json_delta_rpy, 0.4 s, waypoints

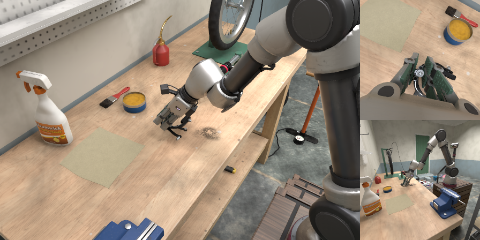R 164 -660 72, 17 -54 -83, -97 -24 -5, 19. Camera 763 -185 755, -62 -42 -67, -57 82 0

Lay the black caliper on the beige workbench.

{"arm": {"position": {"x": 134.5, "y": -73.8, "z": 16.3}, "rotation": {"roll": -0.1, "pitch": -0.2, "yaw": 11.1}, "grip": 0.00}}
